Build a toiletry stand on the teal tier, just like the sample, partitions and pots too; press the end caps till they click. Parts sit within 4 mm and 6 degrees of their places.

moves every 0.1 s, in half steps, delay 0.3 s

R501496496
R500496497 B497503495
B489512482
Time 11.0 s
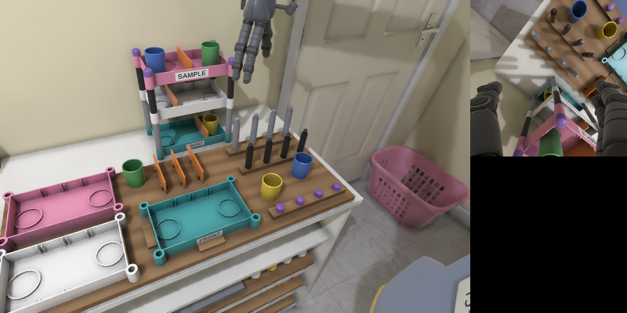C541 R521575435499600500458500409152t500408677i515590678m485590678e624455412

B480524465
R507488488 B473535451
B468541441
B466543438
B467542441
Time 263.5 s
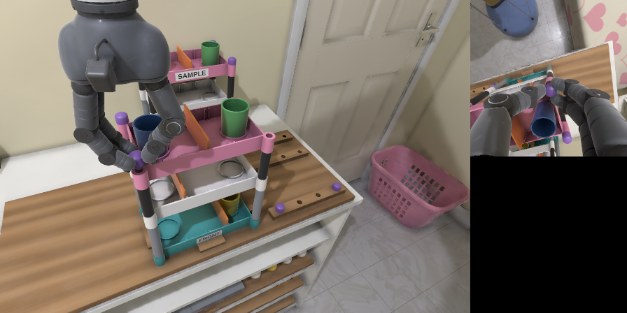C541 R471564325500600496400499491006t500484676i515512677m485514678e575452360

R502508496
R500508496
hold
hold
Rt500519491i500486494m500482492
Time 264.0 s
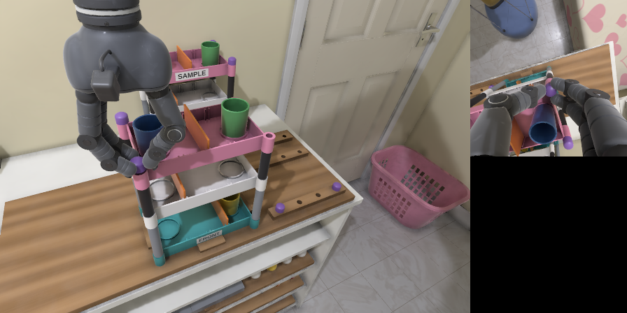C541 R471567325499600495400499491006t500484676i515512677m485514678e574454362

Rt500521490i500485493m500481491
R501500498t500524488i500482492m500478490
R501504498
R500508496
R499512497
R501516498
R501518498
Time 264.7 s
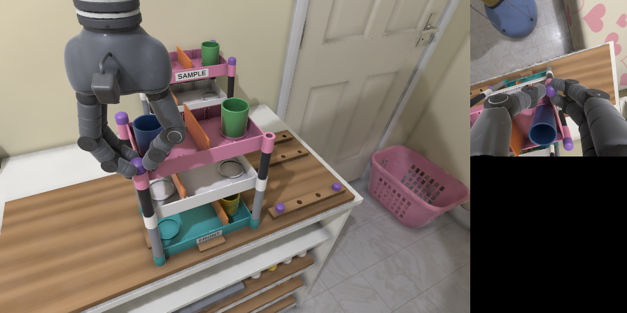C541 R471567325499600495400499491006t500485675i515512677m485514677e574454362

R499522497t500525487i500482491m500480491
hold
R501520498
hold
hold
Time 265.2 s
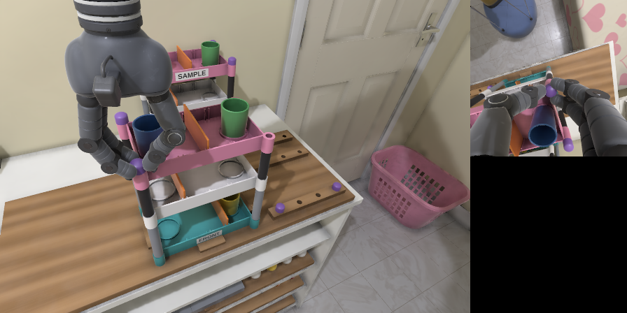C541 R471568325499600496400498491006t500485675i515512677m485514677e574455362

R501512498e496502498
R501506498e497500497
R502500496
R502494496
R502494496
hold
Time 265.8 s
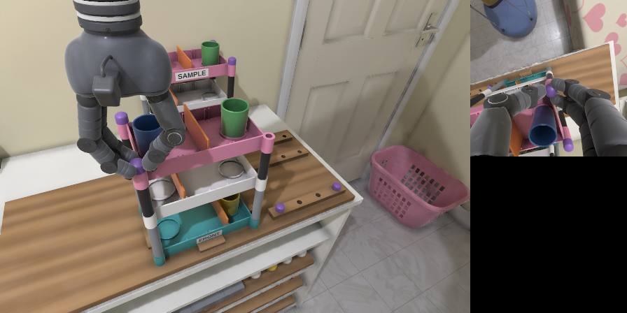C541 R471568325499600496400498491006t500485675i515512676m485514677e574454361

hold
hold
hold
R500496496
hold
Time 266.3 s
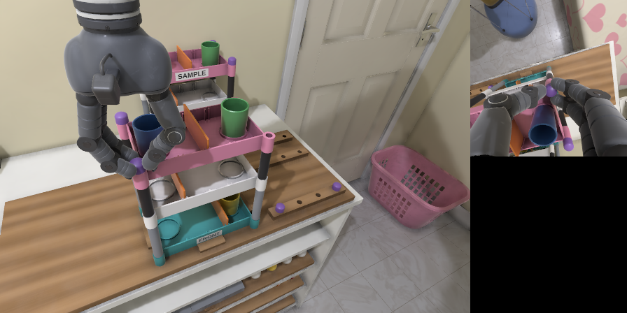C541 R471567325499600496400499491006t500485675i515512677m485514677e574454361

Rt500520491i500485494m500483493
Rt500516493i500488495m500485494
hold
Rt500513494i500491496m500489496
Rt500505498i500497499m500496499
Rt500499500i500501500m500501500
R500500496t500498500i500502500m500502500
R500496496t500497500i500503500m500503500
R501476498t500496500i500504500m500504500
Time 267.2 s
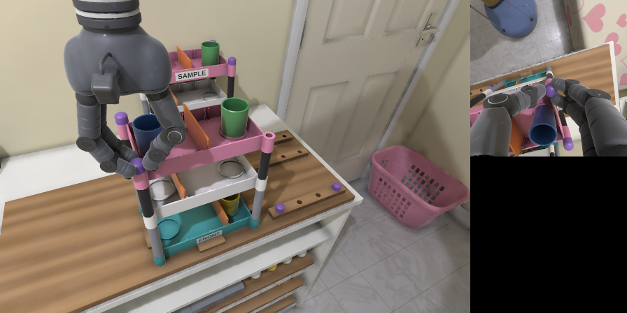C541 R471567325499600496400499491008t500484675i515513677m485515678e574454361

R501456498t500492500i500509500m500508500
R500448496t500494500
R502450496t500496501i500506501e509476482
R512460503
R524470510
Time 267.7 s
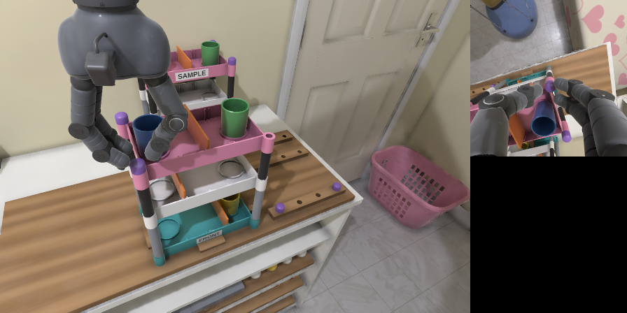C541 R471563325499600495400499491018t500478676i515518677m485520678e576452360

R542478519501504498500
R557482525501506498500
R571486531500508500500e573500523
R582486538502510501500e585502524
R589488541503512499500e590508524
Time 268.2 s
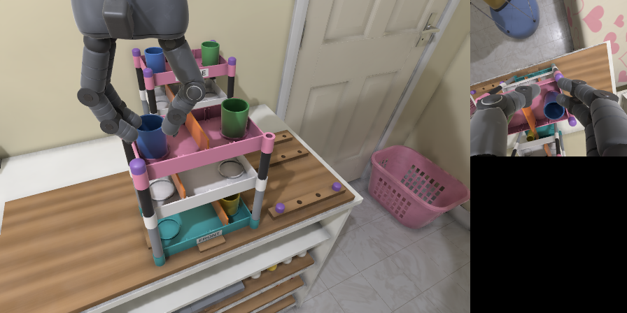C541 R478553329499600496400499493028t500474677i515524678m485525678e583447359

R593494542501514498500e590514524
R593496542502514496500e592516523
R591498542502514496500e589518519
R584504539501514498500e586506505
R577512534503512499500e580496494
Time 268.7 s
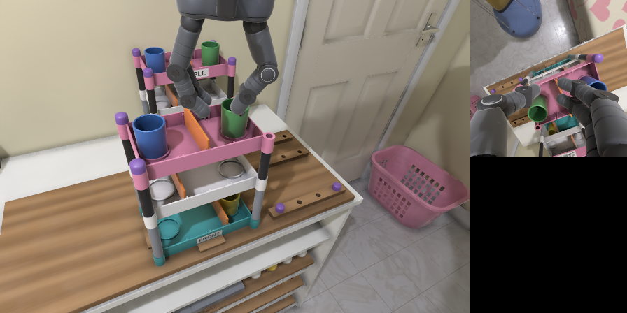C541 R500551339498600496400498503028t500474677i515524678m485525678e608449366

R570520529503512497500e566508501
R564528528502512496500e559528515
R556540527501512498500e552538521
R551552523501510498500e545540523
R543558517503510499500e532542526
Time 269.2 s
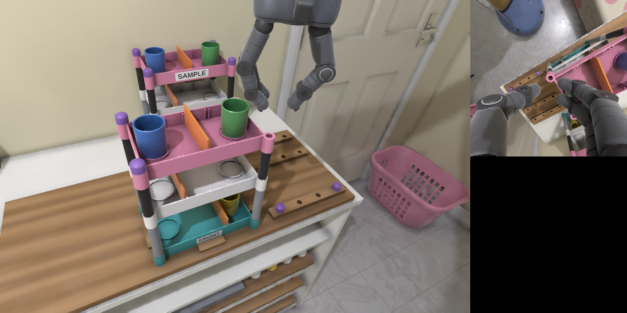C541 R522554350499600498401499515028t500474677i515524678m485525678e631451367

R534564512503512499500e522554535
R525572508503512499500e512560539
R517582505503510499500e503554534
R508590501502512501500e496548531
R505596498502512501500e485548531
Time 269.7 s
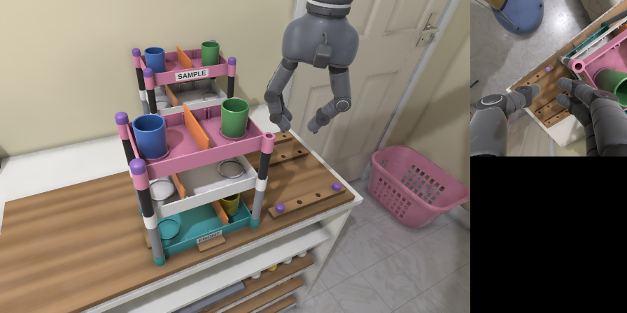C541 R536571357499600498404500527028t500474677i515524678m485525678e642462374

R503598497502512501500e478550532
R502600496500512500500e476552531
R500596496500508500500e474552531
R502590496502506501500
R500578496e488574534
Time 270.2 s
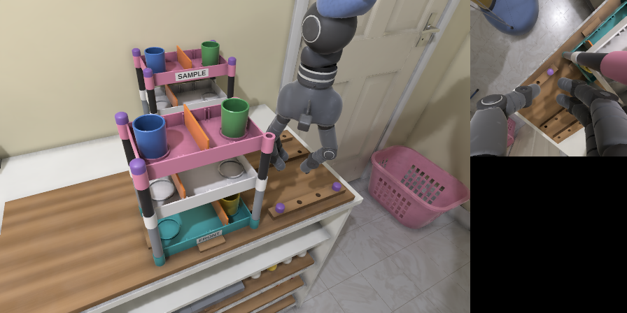C541 R538595358500600500407500537028t500474677i515524678m485525678e638475383

R501564498e501588535
R501548498e503566525
R501534498
R500518496
hold
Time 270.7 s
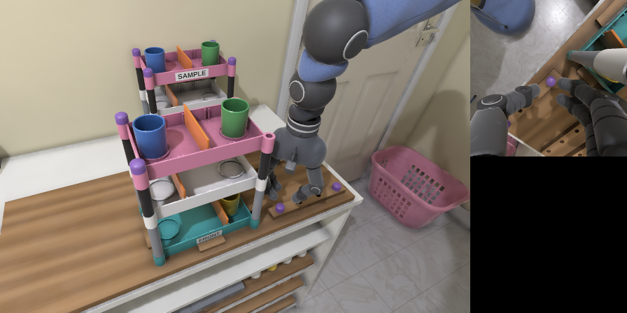C541 R538621358500600500409500542028t500474677i515524678m485525678e631492391

hold
hold
R501510498
R499522497
R499524497
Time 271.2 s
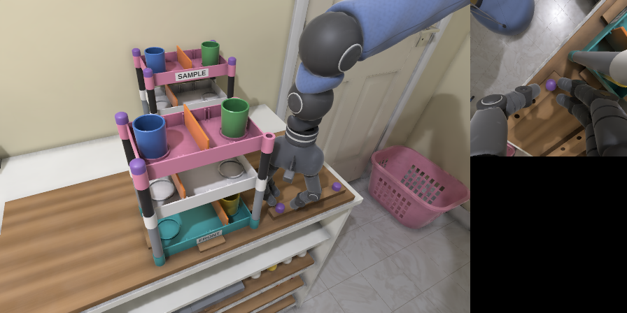C541 R538625358500600500409500542028t500474677i515524678m485525678e630496393

R500518496e504532510
R502510496e508526507
hold
hold
hold
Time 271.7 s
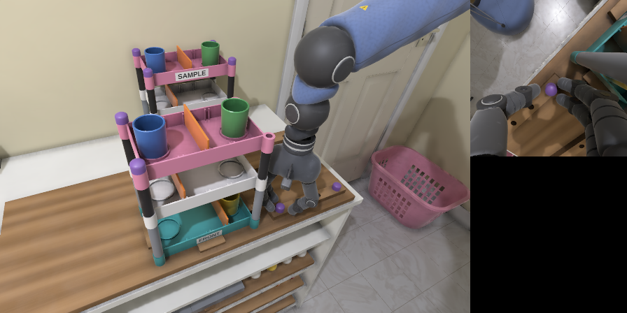C541 R538630358500600500409500542028t500474677i515524678m485525678e629501394

Rt500504500i500496500m500497501
Rt500505500i500495500m500496501
Rt500505500i500495500m500496500
Rt500505500i500495500m500494500
Rt500505500i500495500m500494500
Rt500505500i500495500m500495500
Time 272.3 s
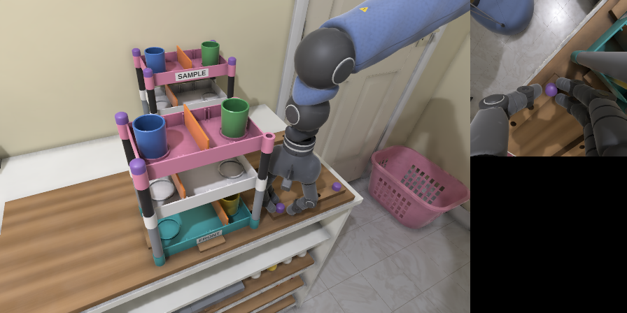C541 R538630358500600500409500542023t500477677i515522678m485523678e629501395

Rt500505500i500495500m500494500
Rt500500499i500494500m500499500
Rt500506498i500496498m500494498
Rt500517492i500488494m500486494
Rt500526487i500483491m500480491
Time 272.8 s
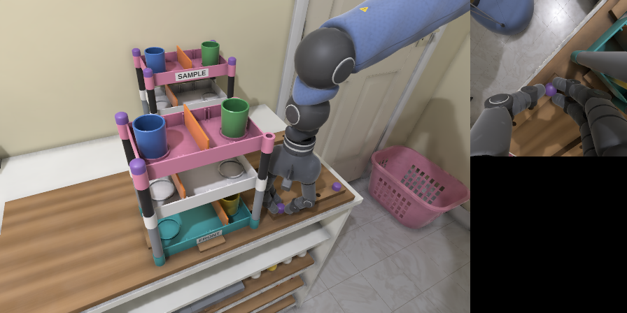C541 R538630358500600500409500542010t500483677i515515679m485517679e629501395

Rt500524488
R500494496i500484493m500480491
R499476497i500485494
R501454498
R502432496
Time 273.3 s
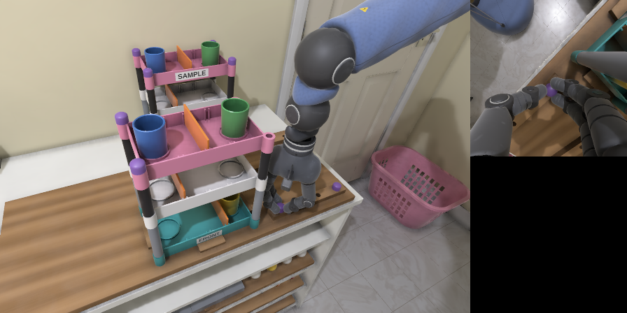C541 R538630358500600500409500542005t500486675i515512676m485516678e629501395

R500418496500502500500e526464485
R499404497500504500500t500524488i500484493m500477490e527454481
R498394499501506498500t500526486i500483492m500476489e527456481
R498392499501506498500t500526487e526456478
R498390499499506497500e525454476
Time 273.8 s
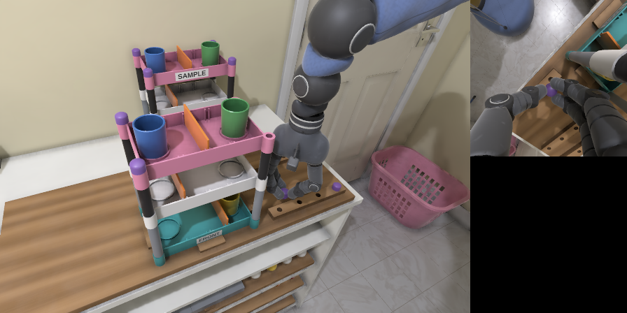C541 R538614358499600500409499543005t500486675i515512677m485516678e634495392

R496388500498506499500e519456475
R493392501501508498500e515456478
R490398504501508498500e507456477
R484408508501506498500e501456477
R476418512501506498500e493442469
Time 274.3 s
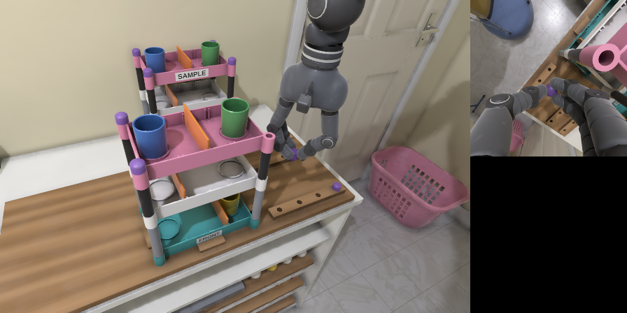C541 R538587358499600500412500547005t500486675i515511677m485516678e641481385

R470428516e488424456
R466442521500504500500e481428456
R460452525500506500500e474454474
R454466529e463478491
R450480533502504501500e455490499
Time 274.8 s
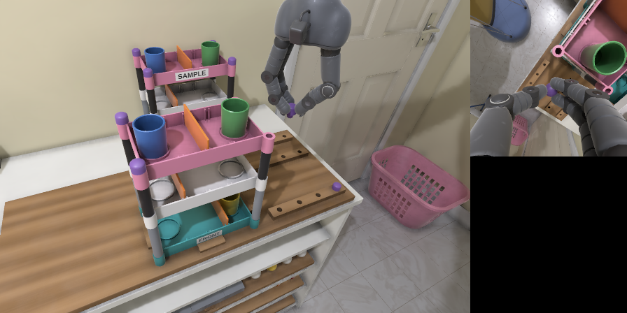C541 R533563362500600500414500552005t500486676i515511677m485516678e639465376

R441486539502504501500e446492500
R437488539502504501500e442494500
R443496535e445500501
R452502528502502501500e455504505
R469512518e468510509
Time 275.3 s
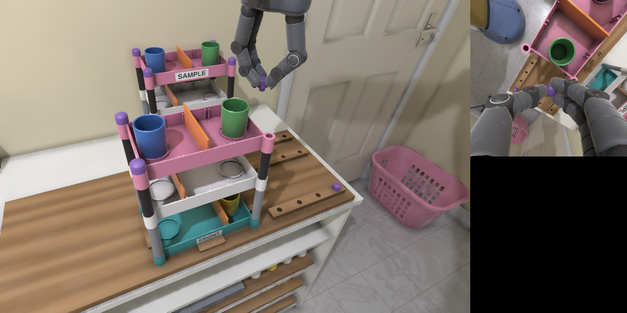C541 R517555372500600499417500556005t500486675i515511677m485516678e628456372

R484522508e485516511
R495530502e494520515
R499532497t500525487i500483493m500475488e498520516
R500518496
R500504496
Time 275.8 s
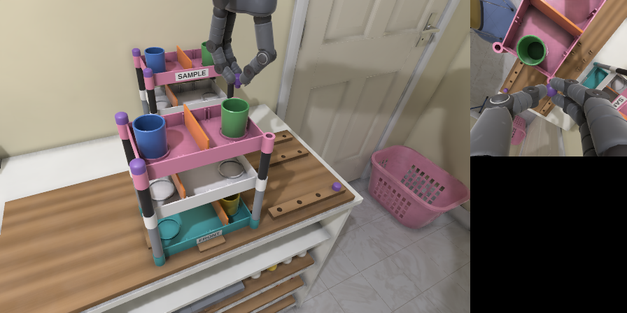C541 R508559379500600500418500557005t500486675i515511677m485516678e616457372

hold
hold
R501498498499500502500
R501502498500500506500
R502506496498500510500
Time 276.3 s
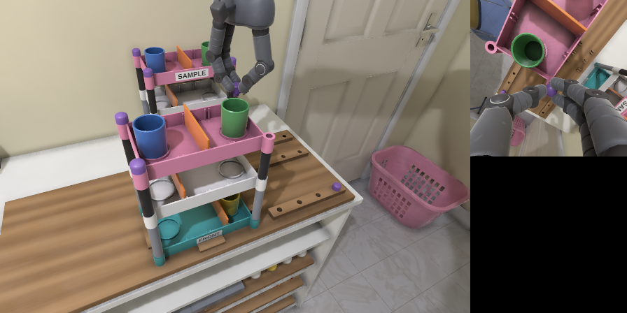C541 R508563379500600500418500557005t500486675i515511677m485516678e616459374

R502506496497500507500
R500506496498500504500
R498508495
R498508495
R500506496
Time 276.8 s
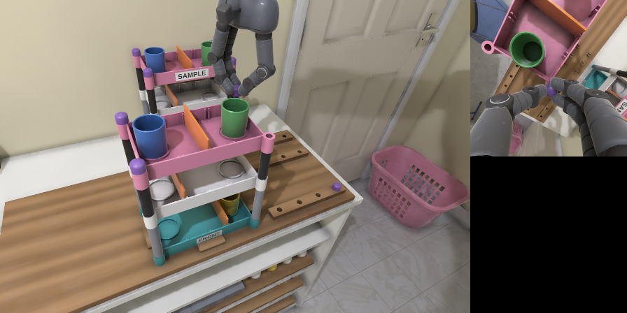C541 R508564379495600498418496557005t500486675i515511677m485516678e621462376

R502506496
hold
hold
R499504497
R499508497
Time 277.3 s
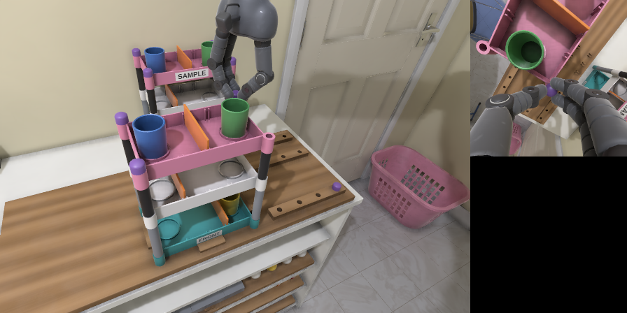C541 R508567379494600499418496557005t500486675i515511677m485516678e621464377

R501512498
R501516498
R501520498
R501520498i500481491m500478490
R502522496
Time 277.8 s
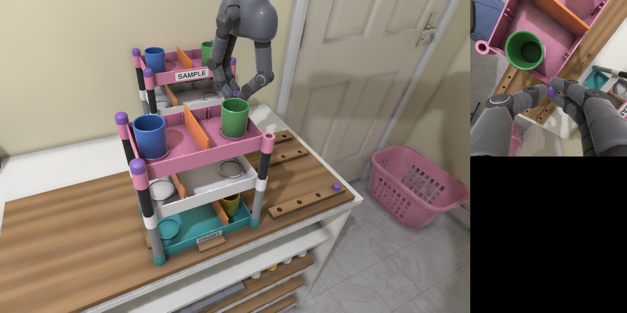C541 R508567379494600499418496557005t500486675i515511677m485515678e621464378

Re497508503
R501520498
hold
hold
R501514498
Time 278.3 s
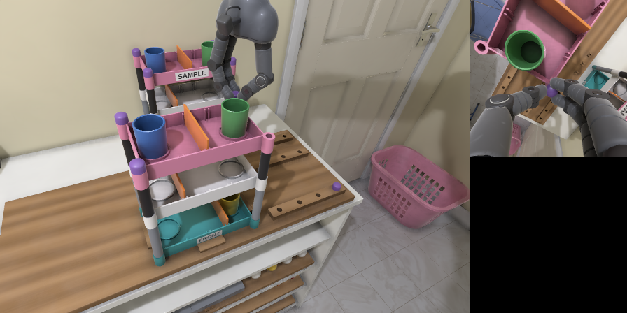C541 R508568379494600499418495557004t500487675i515511676m485516677e621464378

R502506496
R502500496
R502494496
R500492496
R500494496t500523488i500483492m500479491
Rt500518492i500487495m500483494
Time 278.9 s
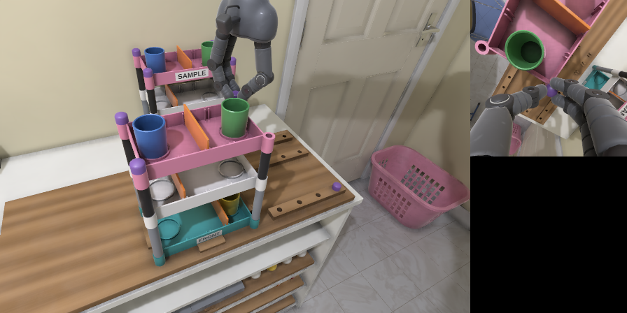C541 R508567379494600499418496557005t500487675i515511677m485516677e621464377

Ri500488495
Rt500514494i500490496m500487496
Rt500505498i500496498m500495498
R501498498t500499500i500501500m500501500
Rt500498500i500502500m500502500
R500494496t500497499i500503499m500503499
R500476496t500496499i500504499m500504499
R499454497t500491500i500511500m500508499
R500444496t500492501i500510501m500506500e504476484
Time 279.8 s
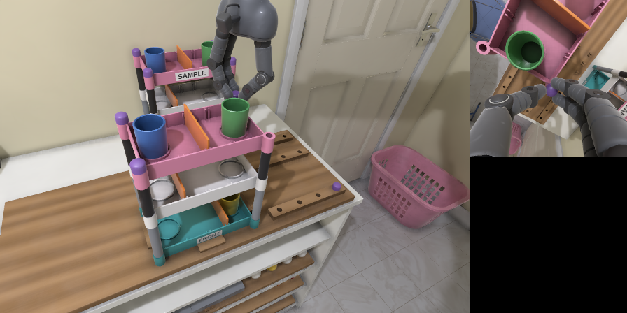C541 R508567379494600499418496557008t500485676i515513677m485517678e621463377

R502446496m500503500
R510458497500498500500m500500501
R522478498501496498500
R539500499501494498500
R554514496500490500500
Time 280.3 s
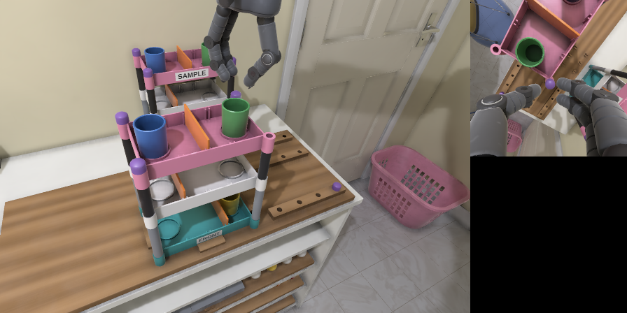C541 R508558379494600499418496557026t500476676i515523677m485525677e622458374

R569528496501486498500e561524510
R580538496501482498500e567528510
R586546496501480498500e575538513
R590550496501478498500e579546513
R592554497502476496500e580550511
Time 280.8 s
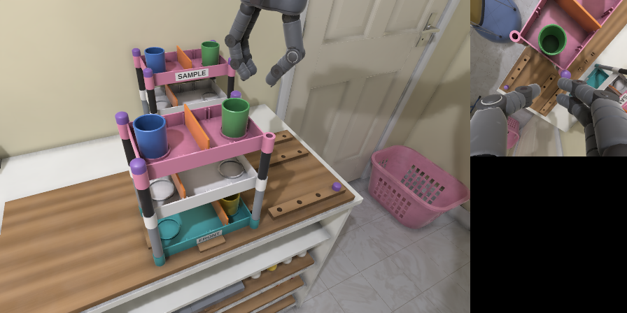C541 R520558379495600499413496550028t500475676i515524677m485525678e633461374

R593556495502474496500e578554510
R588558495502474496500e579558508
R588558495502474496500e578562506
R587562494502474496500e576568505
R584566495502476496500e576574505
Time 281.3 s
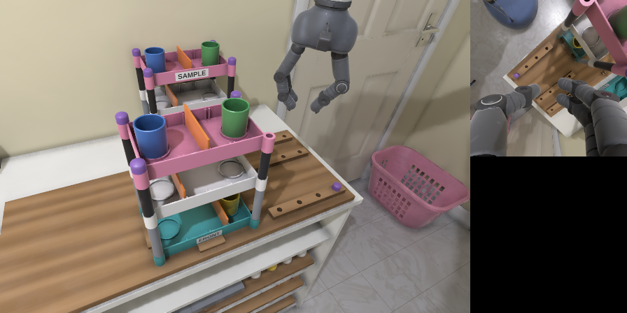C541 R545573378496600499405497530028t500475676i515524677m485525678e656473377

R580568496502476496500e570578503
R573570495501478498500e565580499
R558572496501482498500e552572500
R543568496502484496500e535562504
R525566497502486496500e517566511
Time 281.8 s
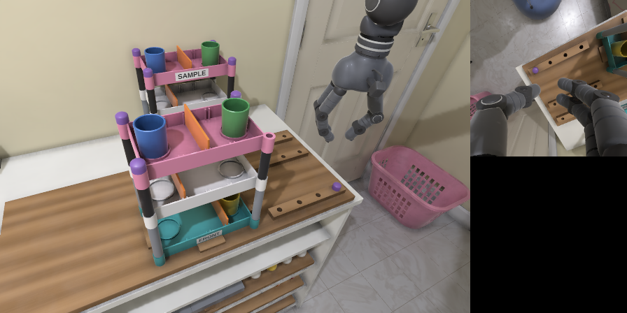C541 R569591378498600500400498506028t500475676i515524677m485525678e677492378

R510566496501490498500e508558512
R503566497
R502562496
R500550496
R499536497e501536507
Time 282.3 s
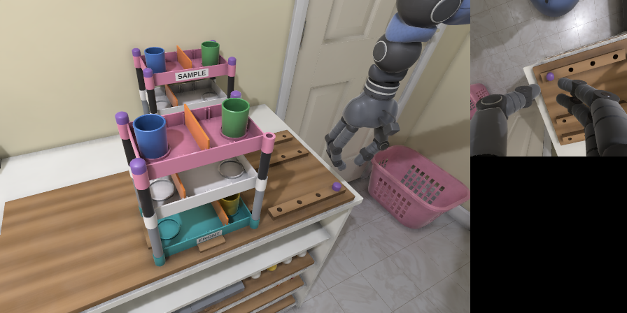C541 R579612378500600500400500491028t500475676i515524677m485525678e684509380

R499518497e509534504
hold
hold
hold
R501512498
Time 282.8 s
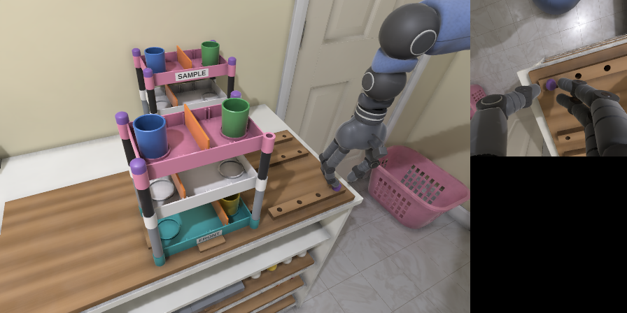C541 R579624378500600500400500491028t500475676i515524677m485525678e683515382

R501524498500498500500
R501526498
R499518497
R500510496e506518500
hold
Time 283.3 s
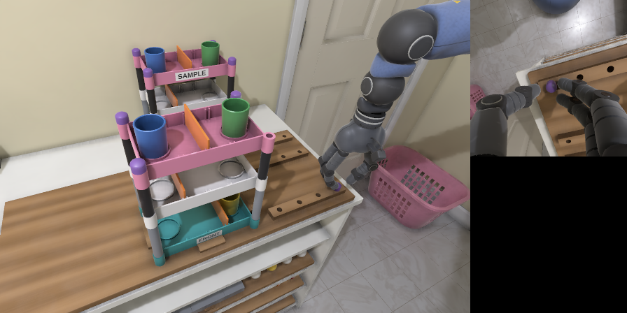C541 R579627378500600500400500491028t500475676i515524677m485525678e683516382

hold
hold
hold
Rt500503501i500497501m500495500
Rt500504501i500496501m500494500
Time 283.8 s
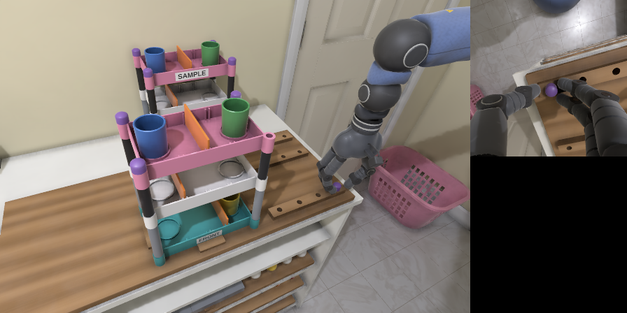C541 R579631378500600500400500490028t500475676i515524677m485525678e683518383

R501496498t500505500i500496500m500494500
Rt500506500i500494500m500494500
Rt500506500i500494500m500494500
Rt500506500i500495500m500494500
Rt500506500i500494500m500499500
Rt500502499i500499499m500498499
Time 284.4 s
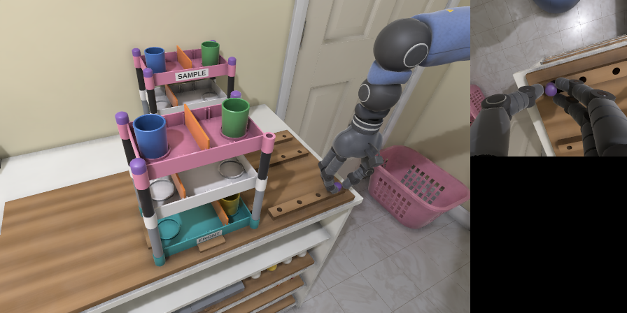C541 R579630378500600500400500490015t500481677i515519678m485518679e683518383

Rt500511495i500491497m500490496
Rt500519490i500485493m500482492
R499494497t500521490i500484493m500482492
R499476497m500482493
R499454497t500519491i500486494
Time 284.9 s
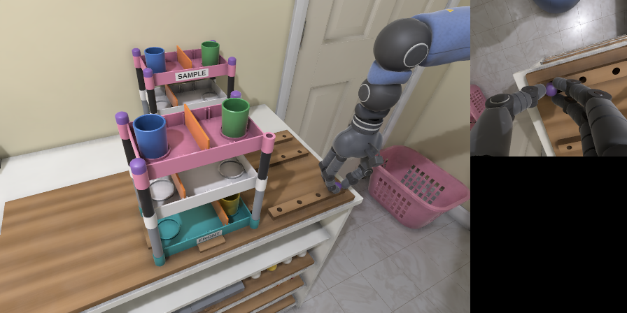C541 R579630378500600500400500490008t500485677i515515678m485516679e683518383

R499436497
R501426498t500520490i500485494m500481492e508484490
R499424497t500523489i500483493m500479491e505466489
R495428496501498498500t500527486i500480491m500476489e500454489
R487430490501496498500e490448492
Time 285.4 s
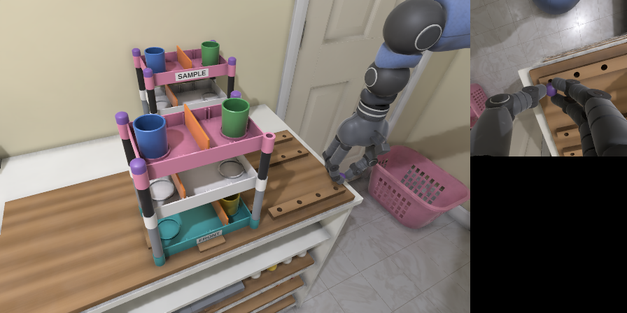C541 R579620378499600500400499490007t500486676i515514677m485515678e684517382

R476430484498494499500t500526486e479444494
R462426478498494499500t500524488i500481492m500477490e468438498
R449426472500494500500t500525487e457436500
R438426468500494500500t500526486i500480491m500476489e446432500
R431426463500494500500e438428498
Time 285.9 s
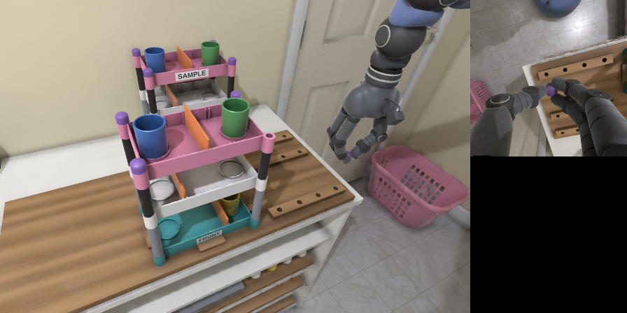C541 R575600376500600500401500487006t500486676i515514677m485515678e682503379

R427428462500494500500e434430497
R425432461498494499500e433434494
R422434457497492501500e433438490
R422436457499492502500e434442488
R422438457499494502500e432446487
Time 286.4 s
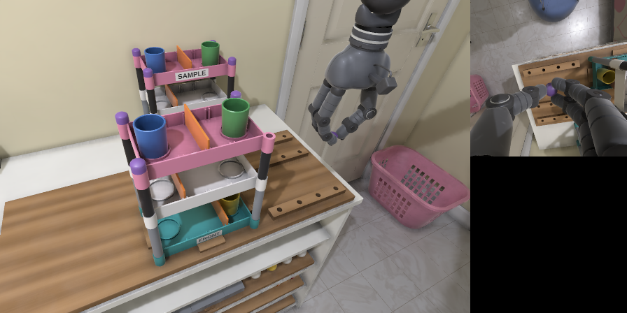C541 R557581367500600501402501481006t500486676i515514677m485515678e665481379

R422440459499494502500e433450485
R427448462e437458485
R435454465499496502500e443466485
R446462469e453476489
R455472473t500522490i500483493m500479491e460482492
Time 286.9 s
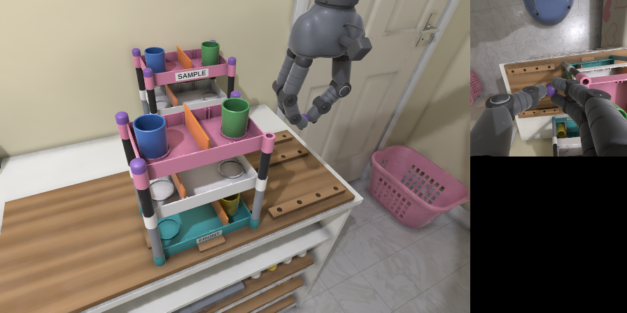C541 R538565357500600500403500475006t500486676i515514677m485515678e643463374

R469492481t500518492i500486494m500482492e472494499
R481510488
R492522493
R498528495
R501520498
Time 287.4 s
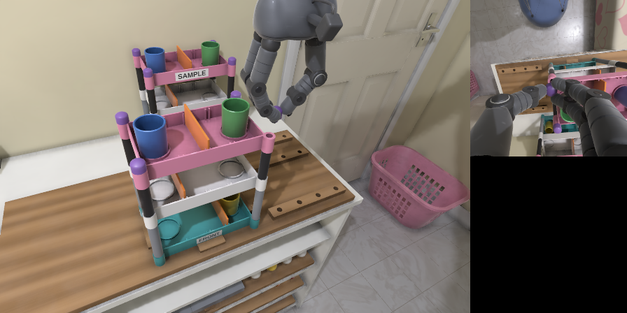C541 R523558349500600500404500473006t500486676i515514677m485515678e629455370

hold
hold
hold
hold
R501500498497500501500
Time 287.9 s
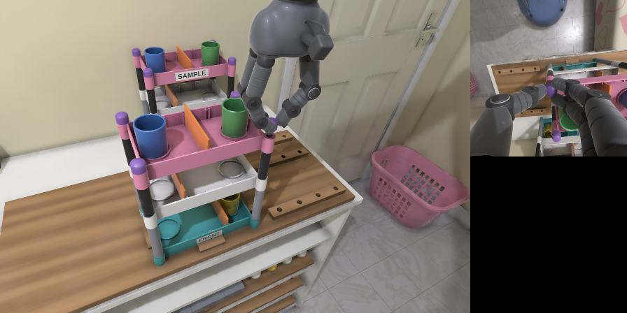C541 R522563349500600500404500473006t500486676i515514677m485515678e627457373

R500504500494500504500
R502506501
R501506498
R500506496
R500508496
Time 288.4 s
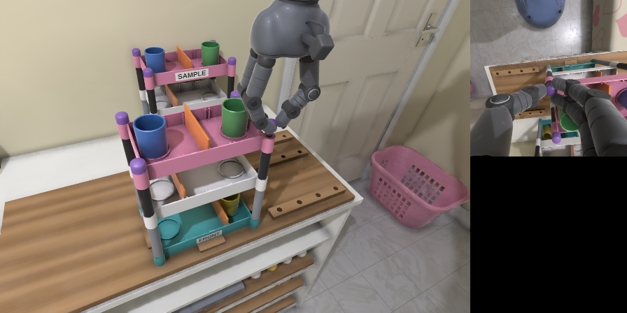C541 R522564350498600497404497474006t500486676i515514677m485515678e629459374

R500508496
R502508496
hold
hold
R500498496
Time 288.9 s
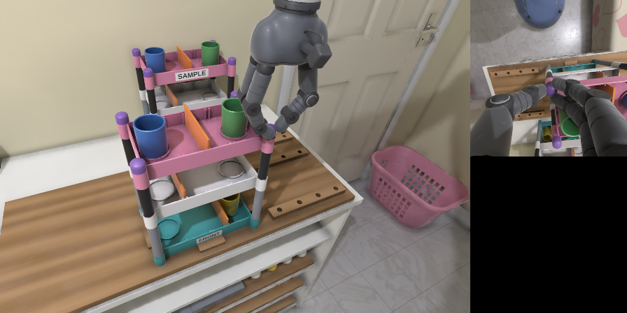C541 R522566350498600497404497474006t500486676i515514677m485515678e629461375

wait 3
R501502498
R501506498e502504501
R500510496t500520491i500485494m500481492
R500514496t500522489i500483493m500479490
R501518498t500525487i500481492m500477489
